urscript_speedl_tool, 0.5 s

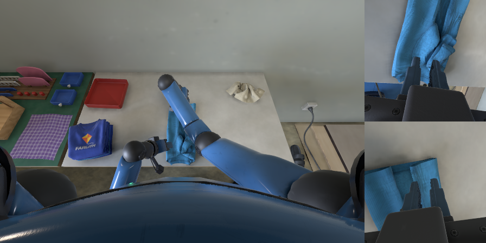R 19 700 500, 40 89 21, 92 -38 -10, 18. L -69 680 229, 41 83 37, 87 -49 12, 18. Base. Camera 785, 0 88 47, 100 0 0

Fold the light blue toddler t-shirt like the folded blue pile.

speedl(in_tool([-0.014, 0.083, -0.036, 0.40, 0.13, -0.28]), a=5) # right
rq_move(190) # right
speedl(in_tool([0.097, -0.045, -0.055, 0.15, -0.12, 0.52]), a=5) # left
rq_move(184) # left
set_base([0.000, 0.000, 0.000])
